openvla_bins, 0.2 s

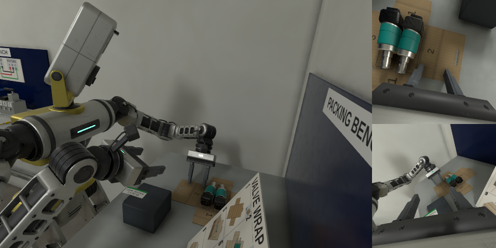R -96 94 558, 47 12 87, 74 48 -47, 75. L 44 233 870, -21 97 -14, -94 -16 31, 50. Base. Camera 1382, 5 -94 -33

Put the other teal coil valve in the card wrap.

137 136 139 116 141 152 158 124 126 134 128 128 128 117 128 128 128
